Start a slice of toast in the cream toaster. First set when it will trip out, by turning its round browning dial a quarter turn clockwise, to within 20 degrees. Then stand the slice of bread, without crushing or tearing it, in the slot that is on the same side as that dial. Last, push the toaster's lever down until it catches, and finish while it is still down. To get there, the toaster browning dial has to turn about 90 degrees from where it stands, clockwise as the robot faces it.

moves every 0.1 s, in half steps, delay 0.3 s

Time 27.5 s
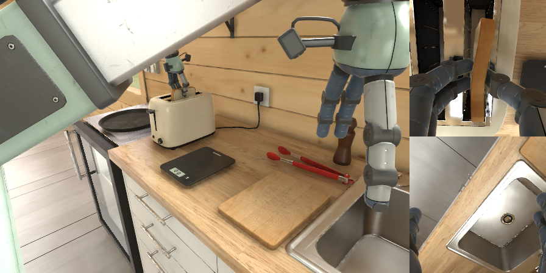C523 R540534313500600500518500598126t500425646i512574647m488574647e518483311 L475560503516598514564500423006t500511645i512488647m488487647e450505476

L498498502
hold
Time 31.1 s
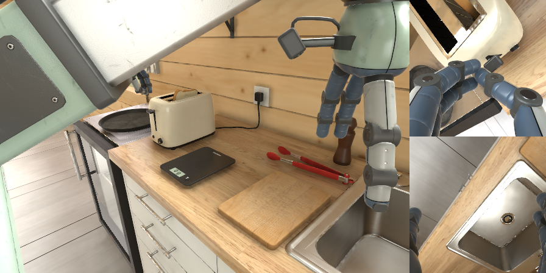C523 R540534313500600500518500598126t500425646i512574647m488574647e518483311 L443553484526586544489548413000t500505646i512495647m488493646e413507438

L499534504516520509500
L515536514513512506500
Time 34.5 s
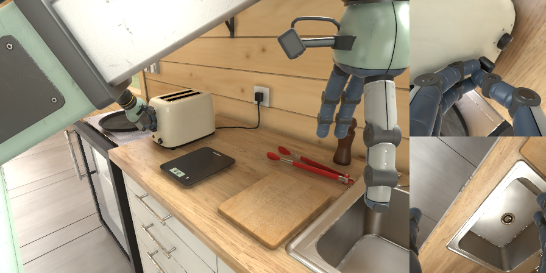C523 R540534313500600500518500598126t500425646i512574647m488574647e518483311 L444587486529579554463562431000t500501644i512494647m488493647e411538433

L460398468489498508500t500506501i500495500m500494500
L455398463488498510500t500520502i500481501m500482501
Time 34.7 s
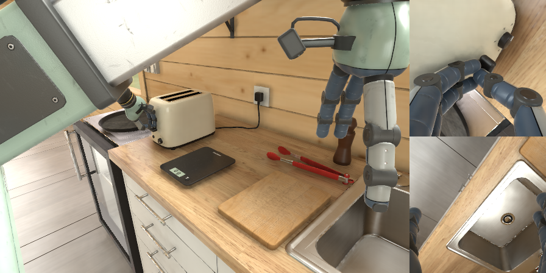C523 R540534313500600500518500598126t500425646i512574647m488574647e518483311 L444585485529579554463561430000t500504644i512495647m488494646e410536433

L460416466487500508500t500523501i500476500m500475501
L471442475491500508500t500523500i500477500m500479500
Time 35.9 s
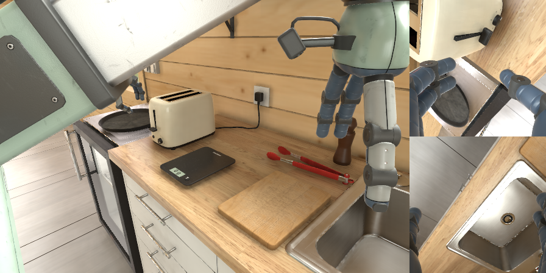C523 R540534313500600500518500598126t500425646i512574647m488574647e518483311 L434561477523585547460552425050t500534646i512467647m488467646e405515429

hold
hold
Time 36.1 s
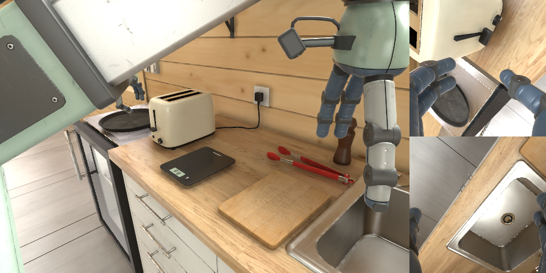C523 R540534313500600500518500598126t500425646i512574647m488574647e518483311 L434561477523585547460552425050t500534646i512467647m488467646e405515429

hold
hold
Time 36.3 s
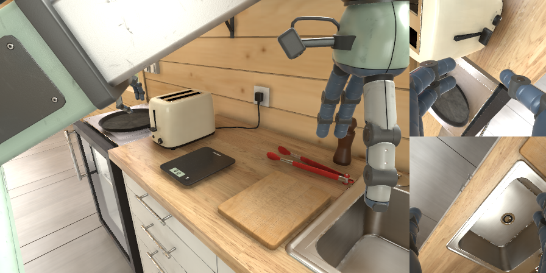C523 R540534313500600500518500598126t500425646i512574647m488574647e518483311 L434561477523585547460552425050t500534646i512467647m488467646e405515429

done
